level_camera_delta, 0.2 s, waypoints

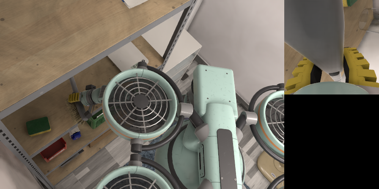R -89 1158 519, -69 71 11, -72 -69 -9, 33. Camera 1739, 17 88 44, 98 -19 0

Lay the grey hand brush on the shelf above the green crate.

R500510550519494493469
